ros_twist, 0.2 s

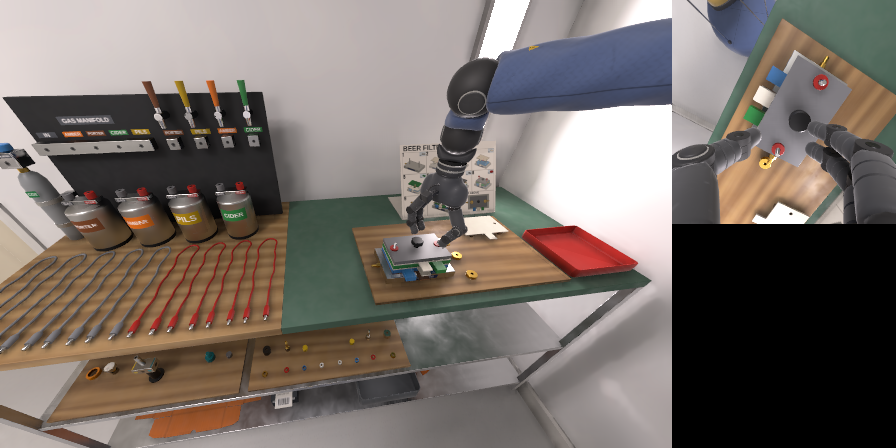R 689 -50 150, 0 0 -100, 58 82 0, 59, tips 0 -41 176, 15 40 178, -15 40 178. Base. Camera 139 26 539, 76 28 -59, 35 -94 0

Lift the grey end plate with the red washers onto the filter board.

twist: {linear: {x: -0.008, y: 0.079, z: -0.003}, angular: {x: 0.01, y: 0.02, z: -1.47}}
gripper: {position: 0.059}
thumb: {thumb_x: 0.000, thumb_y: 0.000, thumb_z: 0.000}
index: {index_x: 0.000, index_y: 0.000, index_z: 0.000}
middle: {middle_x: 0.000, middle_y: 0.000, middle_z: 0.000}
cmd_vel: {linear: {x: 0.000, y: 0.000}, angular: {z: 0.00}}
